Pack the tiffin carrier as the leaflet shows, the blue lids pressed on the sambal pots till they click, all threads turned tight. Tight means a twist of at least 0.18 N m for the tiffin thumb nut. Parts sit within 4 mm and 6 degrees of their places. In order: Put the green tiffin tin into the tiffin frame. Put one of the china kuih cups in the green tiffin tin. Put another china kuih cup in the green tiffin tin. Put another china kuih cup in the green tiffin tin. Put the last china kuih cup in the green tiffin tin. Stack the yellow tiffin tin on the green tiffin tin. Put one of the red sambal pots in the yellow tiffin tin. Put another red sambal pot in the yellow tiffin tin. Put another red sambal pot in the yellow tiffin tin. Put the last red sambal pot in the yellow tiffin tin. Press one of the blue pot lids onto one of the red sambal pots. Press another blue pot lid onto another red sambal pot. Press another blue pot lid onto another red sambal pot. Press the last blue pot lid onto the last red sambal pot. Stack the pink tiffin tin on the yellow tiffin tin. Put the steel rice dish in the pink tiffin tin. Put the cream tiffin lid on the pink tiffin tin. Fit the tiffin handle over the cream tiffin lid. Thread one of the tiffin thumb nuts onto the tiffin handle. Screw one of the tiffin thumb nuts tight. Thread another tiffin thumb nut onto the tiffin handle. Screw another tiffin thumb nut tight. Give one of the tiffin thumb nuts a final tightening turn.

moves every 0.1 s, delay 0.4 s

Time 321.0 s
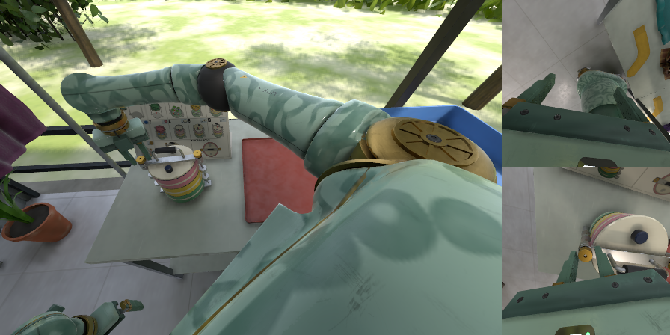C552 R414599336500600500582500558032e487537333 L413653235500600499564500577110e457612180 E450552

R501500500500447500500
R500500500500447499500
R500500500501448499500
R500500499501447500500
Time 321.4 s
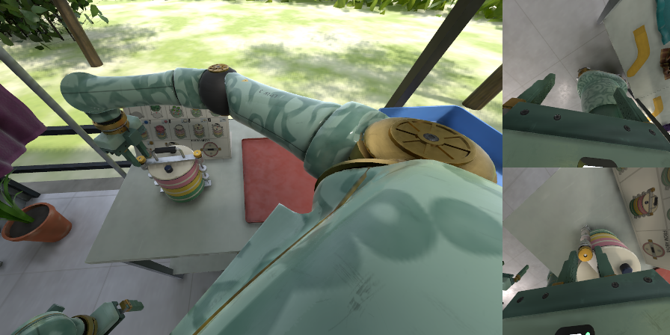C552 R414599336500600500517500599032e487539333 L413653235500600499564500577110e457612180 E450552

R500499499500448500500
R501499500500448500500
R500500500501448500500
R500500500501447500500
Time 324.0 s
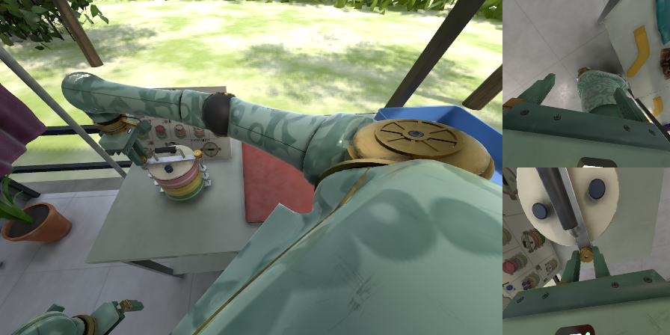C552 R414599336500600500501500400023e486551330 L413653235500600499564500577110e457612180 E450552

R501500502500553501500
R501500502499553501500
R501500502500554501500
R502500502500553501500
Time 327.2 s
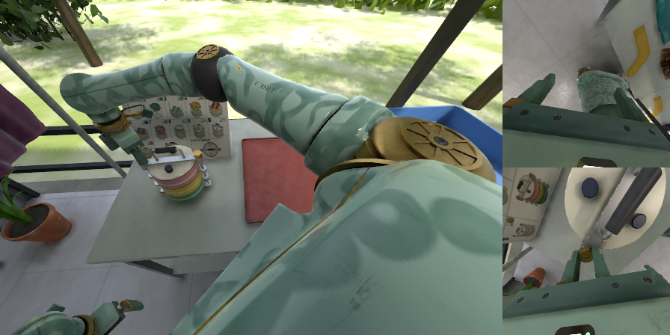C552 R414599336501600500576499435023e485531332 L413654235500600499564500577110e457612180 E450552

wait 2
R501499499500500500510
R501499499500500500509
hold
R500499500
R500500500500499500500
R500500499500483500500
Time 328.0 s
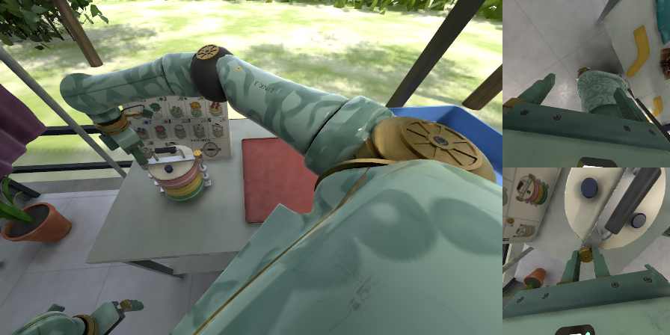C552 R414599337501600500576499435023e485531332 L413654235500600499564500577110e457612180 E450552

R501499499500462500500
R501500500500450500500
R500500500500448500500
R500500499500448500500
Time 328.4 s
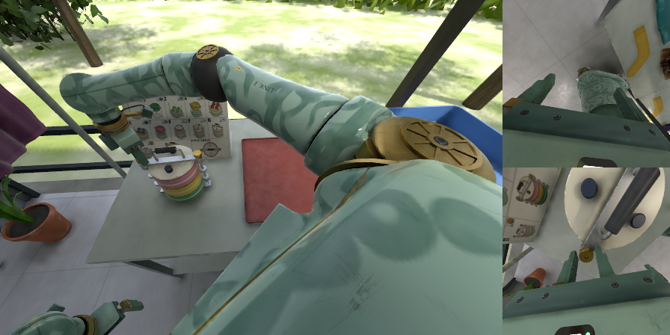C552 R414599337501600500576499435032e485531332 L413654235500600499564500577110e457612180 E450552

R500499499500447500500
R501499500501446500500
R501500500501447500500
R500500500500448499500e499504498
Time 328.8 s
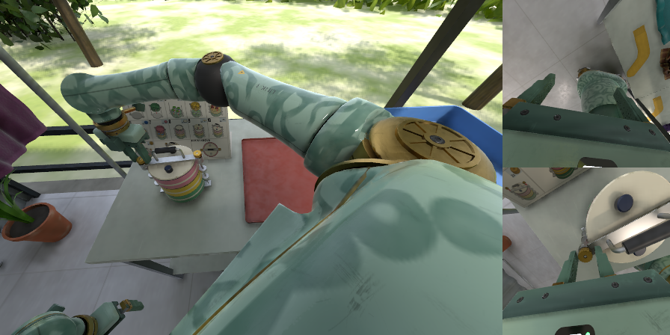C552 R414599336500600499600500495032e486534332 L413654235500600499564500577110e457612180 E450552

R500500500500447499500
R500499499501447500500
R501500499501448500500
R501499500500447500500
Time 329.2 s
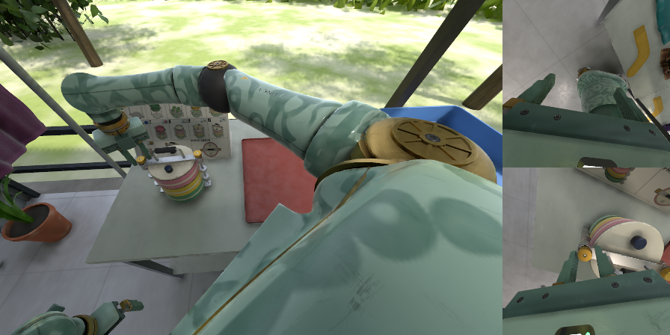C552 R414599336500600500574500567032e487538333 L413654235500600499564500577110e457612180 E450552

R500499500500447499500
R500500500501447499500
R500500500501447500500
R500500500500447500500
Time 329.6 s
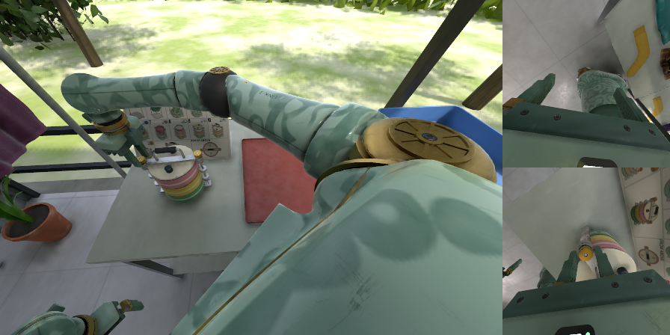C552 R414599336500600500505500600032e487541333 L413654235500600499564500577110e457612180 E450552

R500499500500447500500
R500499499500447500500
R500500499501448500500
R501500500501447500500e500503500
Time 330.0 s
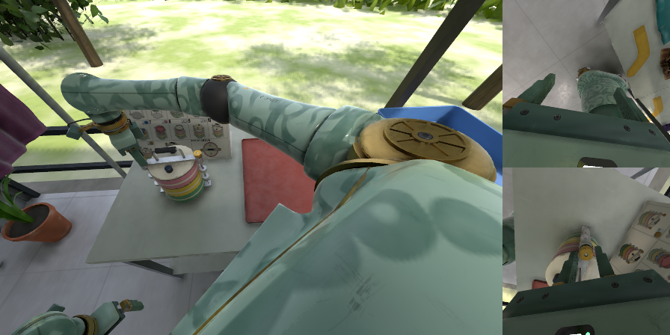C552 R414599336500600500433500574032e487544332 L413654235500600499564500577110e457612180 E450552

R501500500500446499500
R500499500500447499500
R500499499500448500500
R501499500501447500500
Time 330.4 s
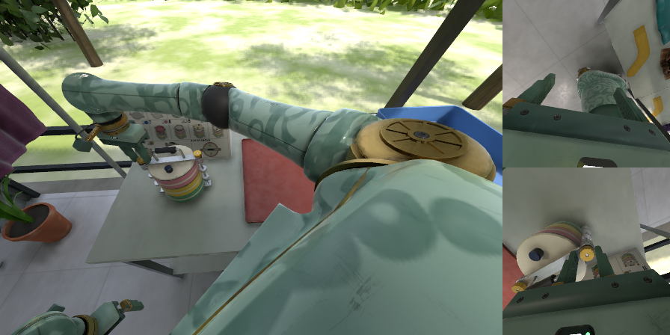C552 R414599336500600499400500506032e486547331 L413654235500600499564500577110e457612180 E450552

R501500500501447500500
R500500500500447500500
R500500499500448500500
R500499500500462500500
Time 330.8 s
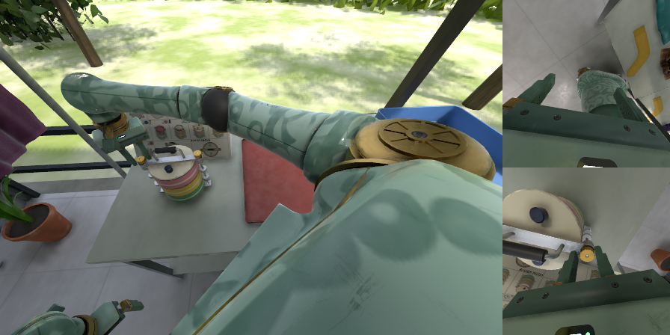C552 R414599336501600499426500433032e486548331 L413654235500600499564500577110e457612180 E450552

hold
R500499500500497500500
R500500499500500500481
hold
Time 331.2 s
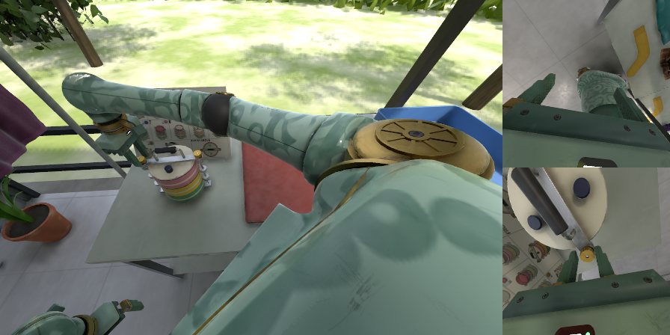C552 R414599336500600500495500400032e486551330 L413654235500600499564500577110e457612180 E450552

hold
hold
hold
hold
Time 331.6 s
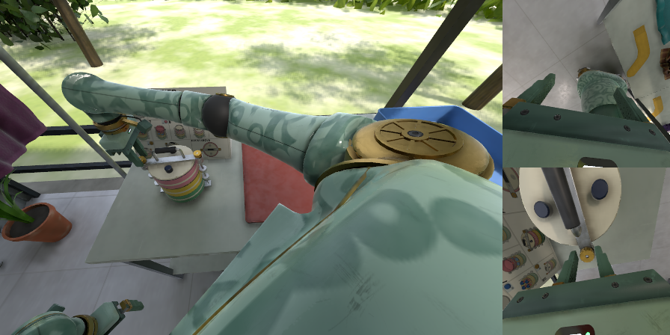C552 R414599336500600499510499400023e486551329 L413654235500600499564500577110e457612180 E450552

R501500500500521500500
R501500500500543500500
R501500500500551500500
R501500501500551500500e501492504
R501500501500552501500
R501500501500552501500
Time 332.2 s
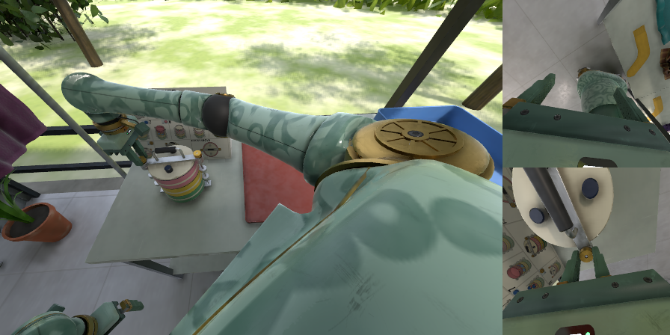C552 R414599336500600499489499401023e486551330 L413654235500600499564500577110e457612180 E450552

R501500501500552500500
R501500501500551500500
R502500502500552500500
R502500502500552501500
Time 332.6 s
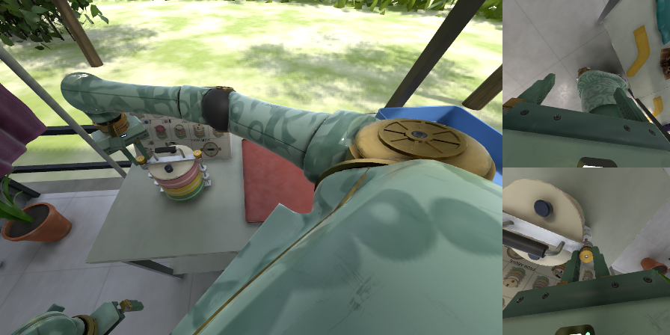C552 R414599336500600500423500436023e486548331 L413653235500600499564500577110e457612180 E450552

R502500502500552501500
R502500502500552501500
R503500502500552500500
R503499501500552500500e502492502
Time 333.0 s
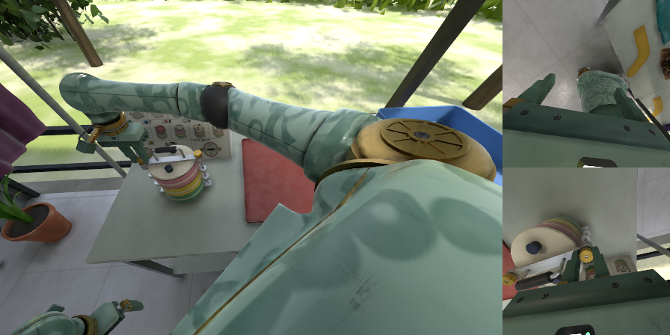C552 R414599336501600500400501507023e486546331 L413653235500600499564500577110e457612180 E450552

R503499501500552500500
R503499501500551500500
R504499501500545500500
R504499501500541500500
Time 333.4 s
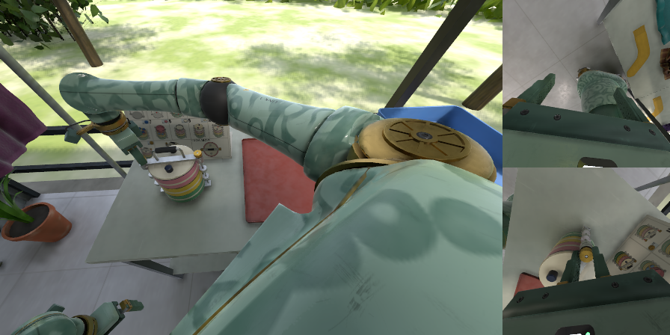C552 R414599336500600500433500574023e487544332 L413653235500600499564500577110e458612180 E450552

R504499500500538500500
R504499500500537500500e501492502
R504499500500536500500
R504499500500537500500
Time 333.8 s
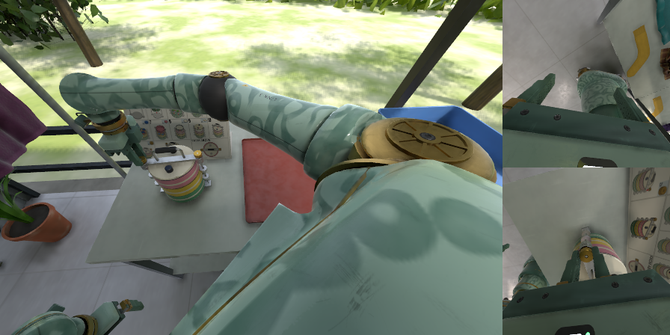C552 R414599336500600500498500600023e487542332 L413654235500600499564500577110e457612180 E450552

R504499500500537500500
R504499499499535500500
R503499499499527500500
R503499499500518500500
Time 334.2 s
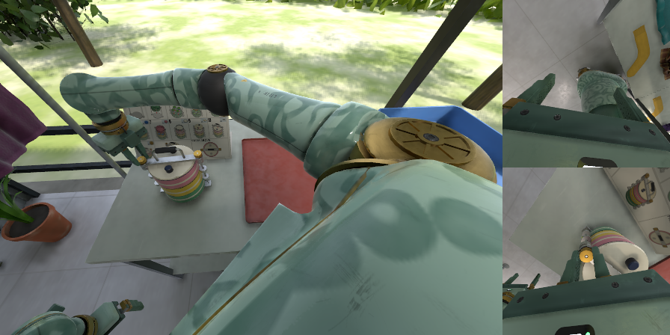C552 R414599336500600500550500586023e487539332 L413654235500600499564500577110e457612180 E450552

R503499499500514499500
R501499499500496500500
hold
hold
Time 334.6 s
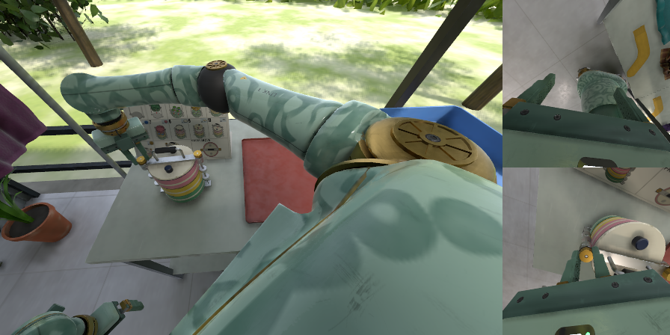C552 R414599336500600500583500556023e487537333 L413654235500600499564500577110e457612180 E450552

hold
hold
R501499500500507500500
R501499500500514500500
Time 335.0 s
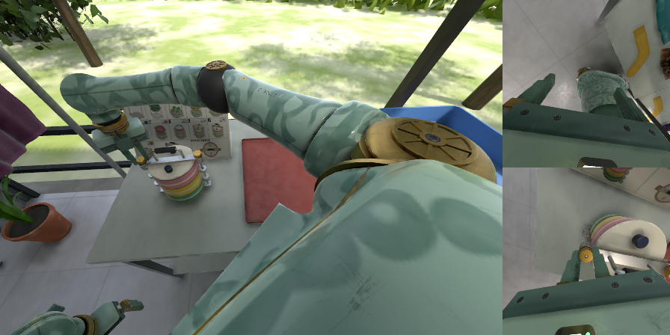C552 R414599336499600500583500556023e486538332 L413654235500600499564500577110e457612180 E450552

R501499499499512500500
hold
hold
R501499499500501500500
R501499499500500500511
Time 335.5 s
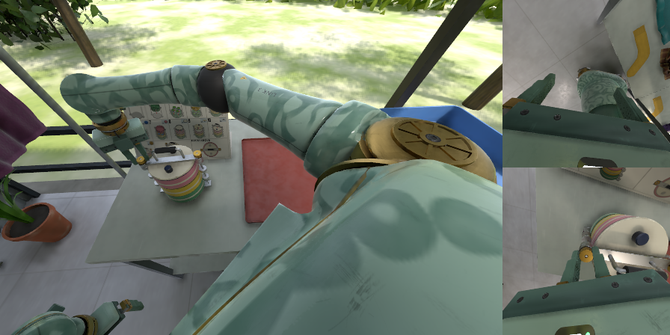C552 R414599337499600500587500549023e486537333 L413654235500600499564500577110e457612180 E450552

hold
hold
hold
R500497500500499500500
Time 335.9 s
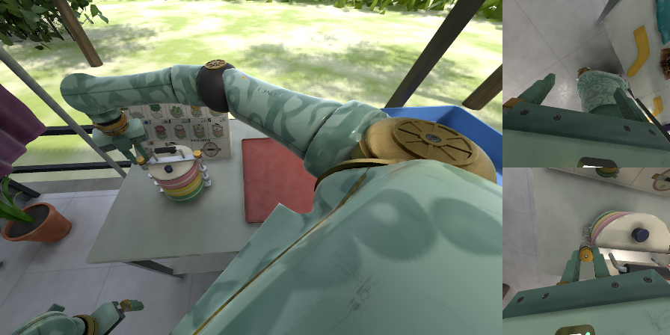C552 R414599336500600500589500545023e486537332 L413654235500600499564500577110e457612180 E450552

R501487500500495500500
R502475501500490500500
R502469501500486500500
R503469501500483500500
R509471502500481500500
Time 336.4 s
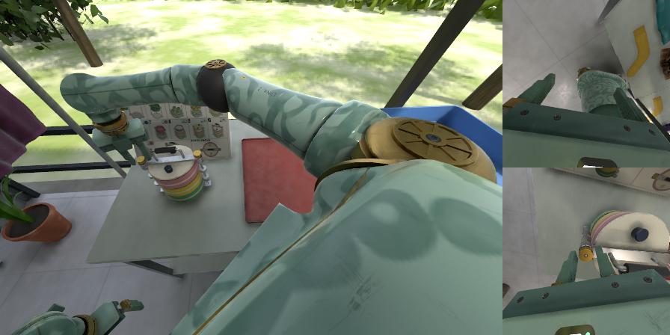C552 R414599336500600500589500546034e486537333 L413654235500600499564500577110e457612180 E450552

R516475502500481499504
R526479503500481499500
R535485504500481499500
R544490505500481500500
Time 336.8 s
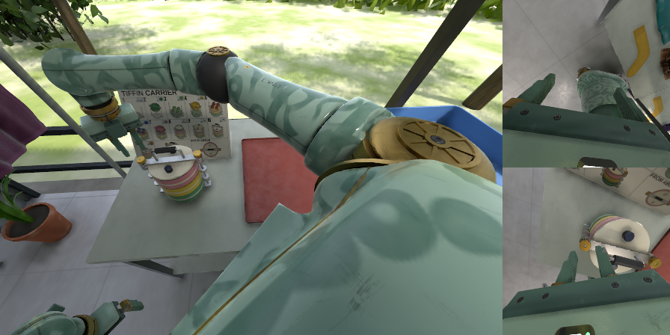C552 R414587337499600500578501562034e487532334 L413654235500600499564500577110e457612180 E450552

R550495506500481500500
R549500505500481499500
R542505504500482498500
R534510504499481498500
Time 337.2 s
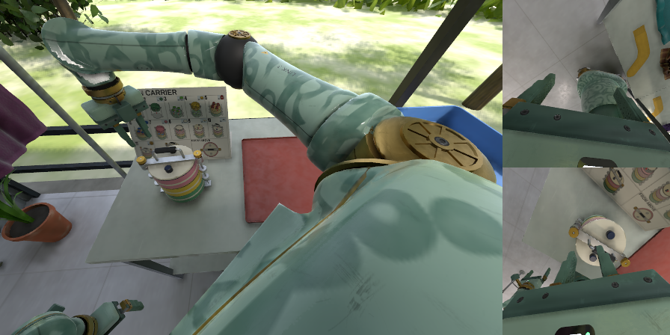C552 R425578338500600500557500582038e498528341 L413654235500600499564500577110e457612180 E450552

R527515504499481499500
R519519503500481499500
R513522502500482499500
R509522502500485499500
